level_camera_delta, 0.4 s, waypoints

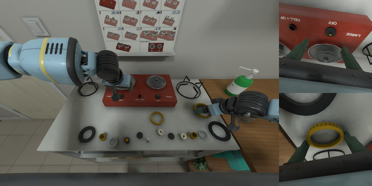R 358 461 268, -11 90 42, -97 0 -25, 92. L -91 367 340, 5 92 38, -99 0 12, 86. Base. Head 0 50. Camera 482, 0 76 64, 100 0 0

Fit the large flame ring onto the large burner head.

R467450512500500500494 L506519413504512499499 B500500500 E500499
